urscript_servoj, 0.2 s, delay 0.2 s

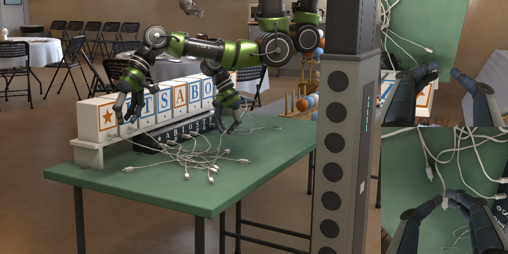R joints -48 2 82 24 -108 53, 290 48 873, 10 -8 -99, 99 -1 10, 5, tips 0 -11 145, 12 10 146, -12 13 147. L joints 39 -11 112 -24 -66 -121, 380 489 991, 26 0 -96, 0 100 -1, 22, tips 0 20 146, 12 -19 146, -12 -19 147. Torso joints 813. Base. Camera -579 1659 1328, 52 -82 -24, -85 -53 -1
servoj([-0.8386, 0.0266, 1.4234, 0.4132, -1.8866, 0.9273]) # right
rq_move(244) # right
set_thumb([0.000, -0.011, 0.145]) # right
set_index([0.012, 0.010, 0.146]) # right
set_middle([-0.012, 0.013, 0.147]) # right
servoj([0.6884, -0.1884, 1.9502, -0.4140, -1.1480, -2.1054]) # left
rq_move(211) # left
set_thumb([0.000, 0.020, 0.146]) # left
set_index([0.012, -0.019, 0.146]) # left
set_middle([-0.012, -0.019, 0.147]) # left
set_torso([0.813])
set_base([0.000, 0.000, 0.0000])

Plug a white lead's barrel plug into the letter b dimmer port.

servoj([-0.8799, 0.1546, 1.2470, -0.0471, -1.9449, 0.1784]) # right
rq_move(255) # right
set_thumb([0.000, 0.003, 0.139]) # right
set_index([0.012, 0.000, 0.141]) # right
set_middle([-0.012, -0.001, 0.142]) # right
servoj([0.6894, -0.1891, 1.9504, -0.4131, -1.1474, -2.1064]) # left
rq_move(210) # left
set_thumb([0.000, 0.021, 0.146]) # left
set_index([0.012, -0.019, 0.147]) # left
